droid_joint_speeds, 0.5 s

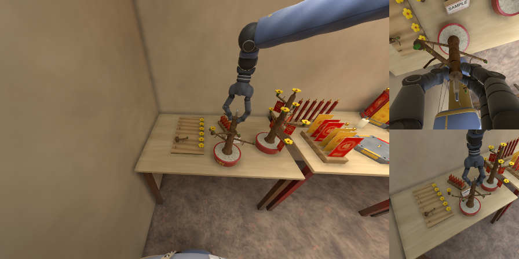R joints 130 30 -130 105 -67 44 -90, 694 -178 321, -26 6 -96, -37 -93 4, 20, tips 0 -21 176, 15 22 178, -15 21 178. Torso joints 556. Base. Head 3 41. Camera 140 0 720, 75 4 -66, 5 -100 0

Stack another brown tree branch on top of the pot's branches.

[0.00, 0.00, 0.00, 0.00, 0.00, 0.00, 0.00, 0.80, 0.000, -0.026, 0.006, 0.000, 0.022, 0.003, 0.000, 0.025, 0.005, 0.000, 0.000, 0.000, 0.000, 0.00, 0.00]
